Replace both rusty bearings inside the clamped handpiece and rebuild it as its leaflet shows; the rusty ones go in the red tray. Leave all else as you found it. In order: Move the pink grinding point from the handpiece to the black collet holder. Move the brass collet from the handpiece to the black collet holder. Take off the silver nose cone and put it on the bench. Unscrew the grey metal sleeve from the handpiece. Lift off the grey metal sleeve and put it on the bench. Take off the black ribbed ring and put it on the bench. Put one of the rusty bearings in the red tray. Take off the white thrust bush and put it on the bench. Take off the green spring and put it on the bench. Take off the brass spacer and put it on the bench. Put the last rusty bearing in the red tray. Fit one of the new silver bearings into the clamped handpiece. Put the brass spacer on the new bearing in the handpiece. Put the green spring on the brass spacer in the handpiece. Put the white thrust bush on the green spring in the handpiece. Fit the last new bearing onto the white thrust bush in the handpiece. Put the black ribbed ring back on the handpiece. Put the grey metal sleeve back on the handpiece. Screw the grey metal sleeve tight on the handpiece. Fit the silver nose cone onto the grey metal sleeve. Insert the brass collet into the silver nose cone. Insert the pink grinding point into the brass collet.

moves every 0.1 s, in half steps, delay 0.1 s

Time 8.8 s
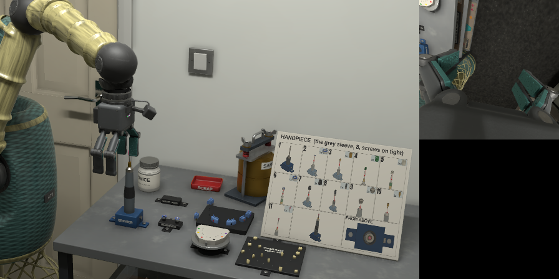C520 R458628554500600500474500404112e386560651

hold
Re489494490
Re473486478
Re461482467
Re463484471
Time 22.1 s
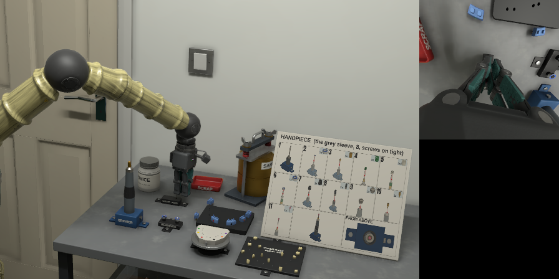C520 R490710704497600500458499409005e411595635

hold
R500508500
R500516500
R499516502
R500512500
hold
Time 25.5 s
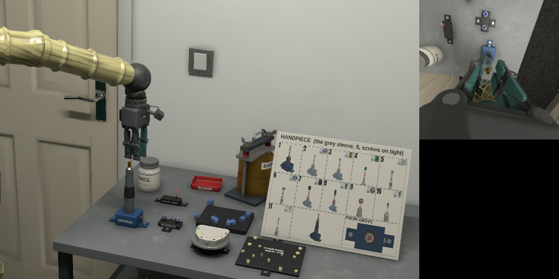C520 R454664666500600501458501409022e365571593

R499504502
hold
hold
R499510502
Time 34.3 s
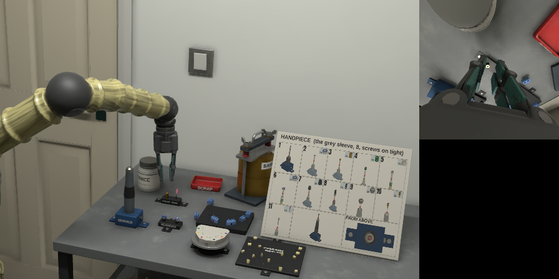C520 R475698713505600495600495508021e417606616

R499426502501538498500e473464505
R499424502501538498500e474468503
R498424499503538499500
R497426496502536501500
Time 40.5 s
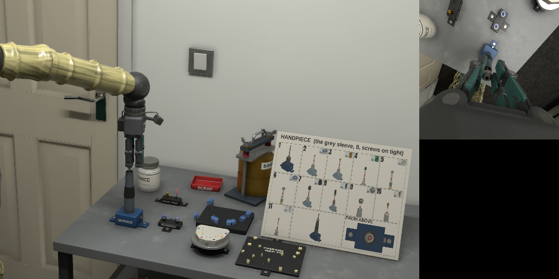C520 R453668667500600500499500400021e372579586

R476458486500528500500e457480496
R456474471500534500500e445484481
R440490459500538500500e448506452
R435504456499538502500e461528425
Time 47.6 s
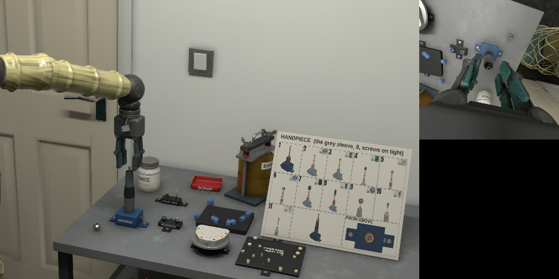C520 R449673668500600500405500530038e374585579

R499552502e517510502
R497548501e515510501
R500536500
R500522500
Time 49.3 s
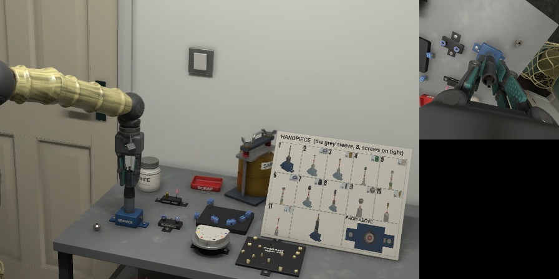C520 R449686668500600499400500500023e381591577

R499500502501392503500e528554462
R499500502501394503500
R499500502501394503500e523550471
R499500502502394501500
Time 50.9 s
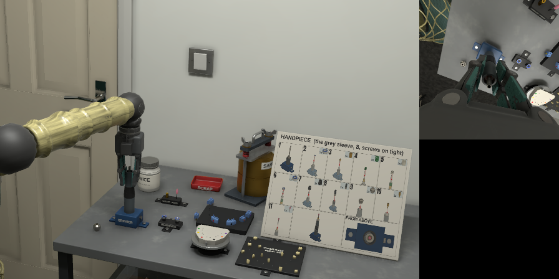C520 R449686668500600500600500501023e397624560

R499500502502396501500
R499500502501394503500
R499500502499394502500e513526497
R499500502499400502500
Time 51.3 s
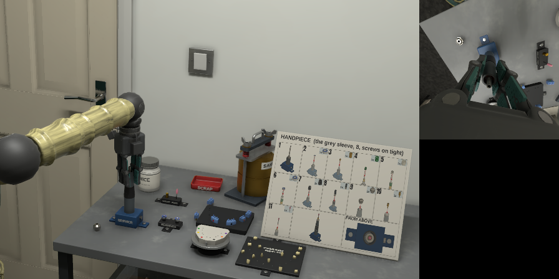C520 R450686668500600500570500571023e399629559

R499500502500436500500
hold
hold
hold
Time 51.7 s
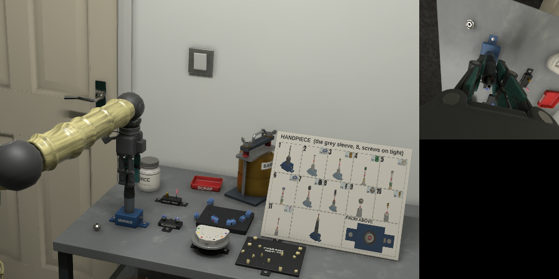C520 R449686668501600500530500595023e400632558

R499500502500544500515
R499500502500586500500e494484504
R499500502500604500500
R500500500500606500500e491478504
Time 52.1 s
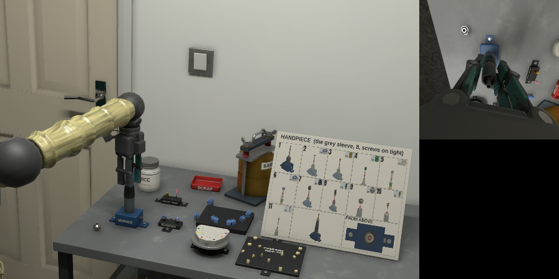C520 R449686668500600500557500582039e400631559

R500498500500606500500
R499498502501604498500e490476506
R499498502499604497500
R500500500500606500500e490476506
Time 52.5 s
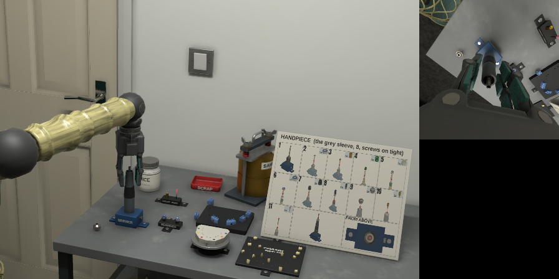C520 R449686668500600500598500517038e397625560

R499500502500606500500
R500500500500604500500e489474508
R499498502500606500500
R499498502500606500500e487472509
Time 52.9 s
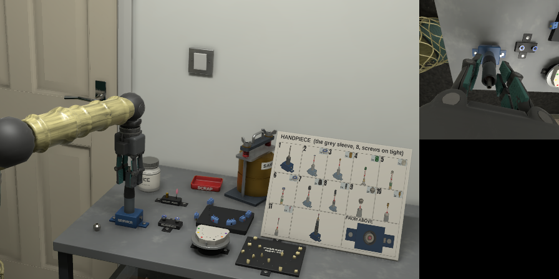C520 R450686668500600500582500443038e395619561

R499498502499606497500
R500500500498604499500e485468513
R500498500500604500500
R500498500500604500500e484466514
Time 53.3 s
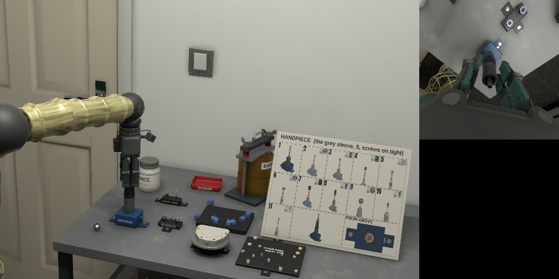C520 R449686668500600499518499402038e392612564

R499498502500606500500
R499500502501606498500e482462518
R499498502499606497500
R498500499498606499500e479458525
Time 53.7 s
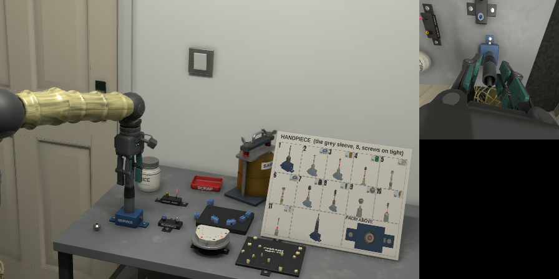C520 R450686668500600500443500418038e388604568

R499498502500604500500
R500500500501604498500e477456529
R500498500501604498500e475454532
R499500502500600500476e476454535
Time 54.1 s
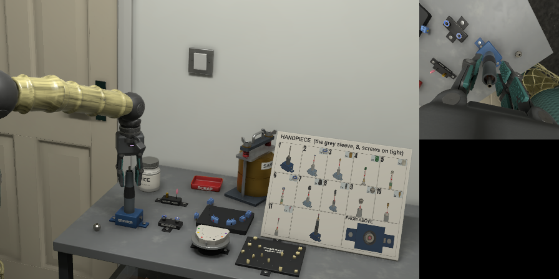C520 R450686668500600500402500481038e383594574

R499498502500564500500
R500498500500520500500
R498500499500462500500e511520483
R498500499500418500500e523542467
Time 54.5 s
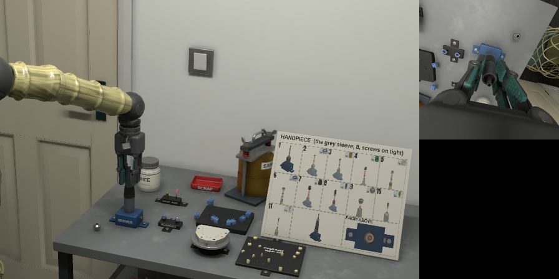C520 R450686668500600500404500528024e379588579

R500500500500396500500e528552462
R500500500500392500500e527554464
R500500500499392502500e528552467
R500500500499392502500
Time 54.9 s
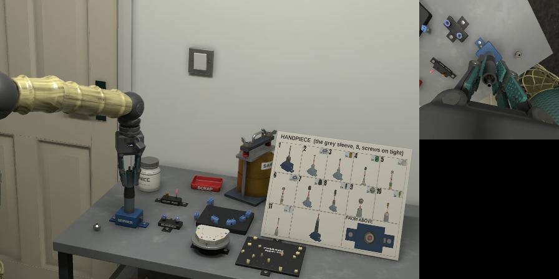C520 R449686668500600500408500462024e384597572

R500500500502392501500e522546473
R499500502502392501500e521548475
R500500500500394500500
R499500502500394500500e520542483
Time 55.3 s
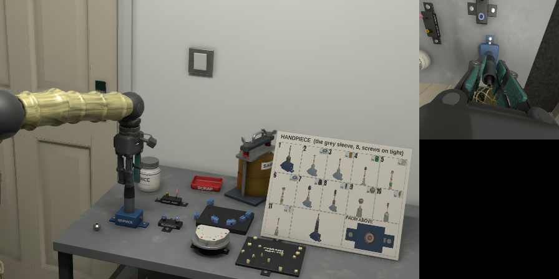C520 R449685668500600500463500407023e389607566

R501500503499394502500
R501500503499394502500e519538485
R499500502500394500500
R499500502502394501500e513534487
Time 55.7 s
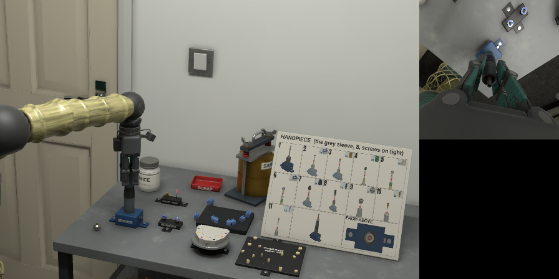C520 R449685668500600499539499408023e393615563

R499500502502394501500
R499500502502394501500e514534489
R499500502499394502500
R499500502499394502500e514532494
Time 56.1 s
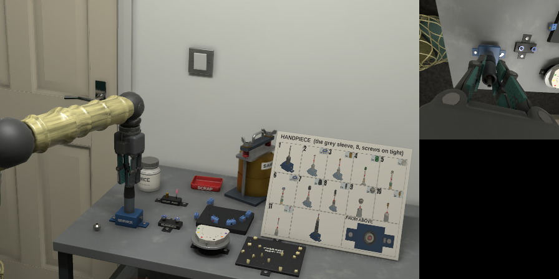C520 R449685668501600500593499462023e396621561

R498500504501394503500
R499500502501394503500
R499500502501394503500e513528496
R498500504499394502500
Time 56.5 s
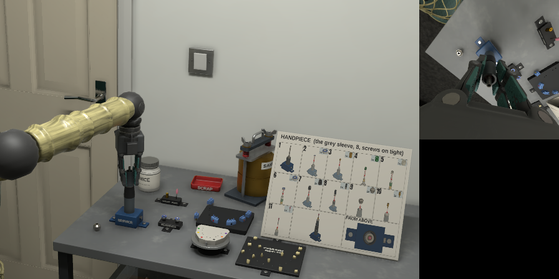C520 R450685668500600500592500539023e398627559

R499502502502394501500e510526494
R499502502502402501500
R499502502499438502500
Re504508500
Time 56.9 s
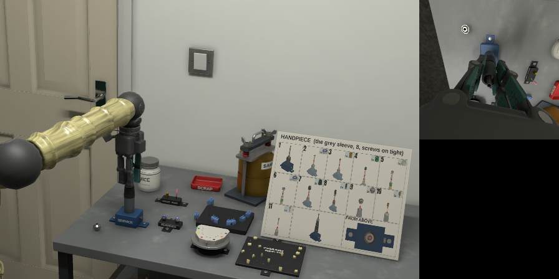C520 R450685668500600500539500592023e400632558

R499502502500496500500
hold
hold
R499502502500544500515
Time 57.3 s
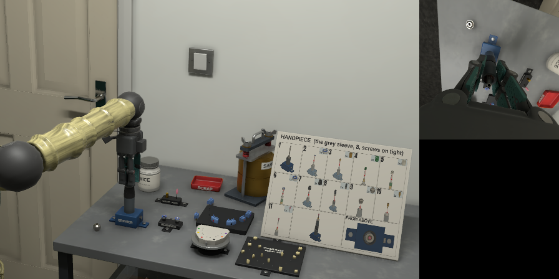C520 R450685668500600500529500596023e401633558

R499502502500588500500e494482504
R498500504500606500500
R499498502500606500500e491478504
R500498500498606499500
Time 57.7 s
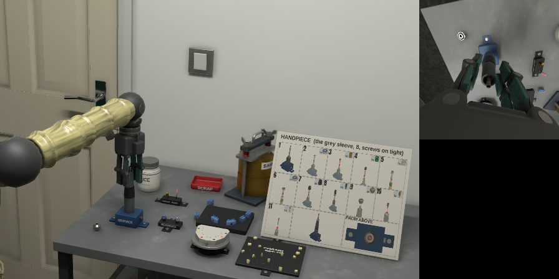C520 R450686668500600500572500569039e399630559

R500500500500606500500e488476505
R499498502501604498500
R497498501501606498500e488476505
R499498502500606500500
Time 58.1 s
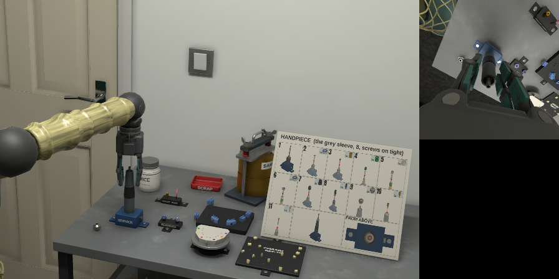C520 R450686668500600500600500498039e397624560

R500500500500604500500e491474509
R500500500498604499500
R499498502500604500500e487470512
R499498502500606500500
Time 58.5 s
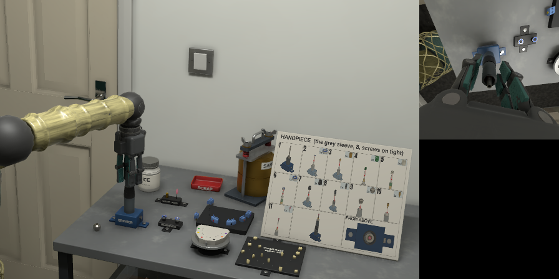C520 R449686668500600500570500428039e394618562

R500500500500606500500e486470511
R500498500498606499500
R500498500501606498500e484466514
R499498502501606498500
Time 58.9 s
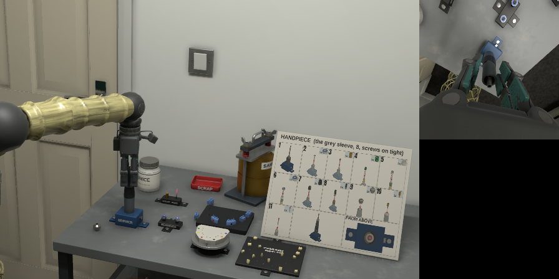C520 R450685668500600500498500400039e391611565

R499500502500604500500e482464518
R499500502500604500500e483464521
R500500500500604500500
R500498500500606500500e477454529
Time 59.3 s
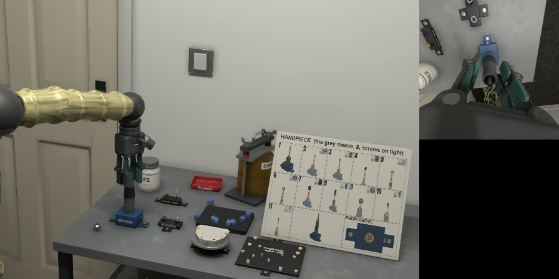C520 R450686668500600500429500430039e387603568

R497498501498606499500e476454530
R499498502498604499500
R499498502501598498476e475452537
R499498502501564498500
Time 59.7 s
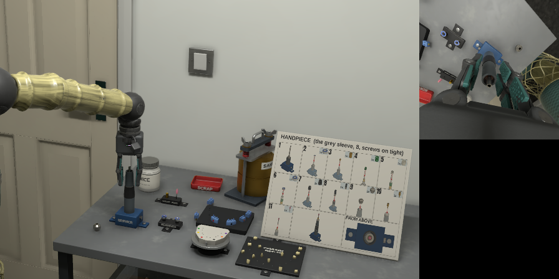C520 R449686668500600500400500501039e382592575

R500500500500518500500
R499500502500462500500e512522484
R499500502500418500500e524546465
R499500502500398500500
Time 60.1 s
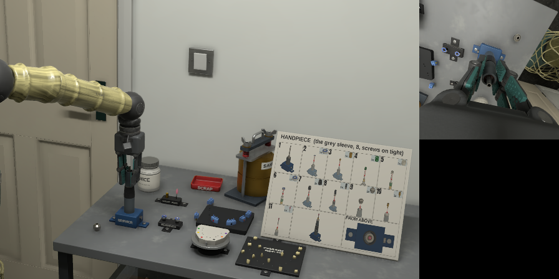C520 R449685668500600500402500518023e380590577

R499500502500392500500e527552464
R499500502499392502500
R499500502501392503500e526552470
R499500502501392503500
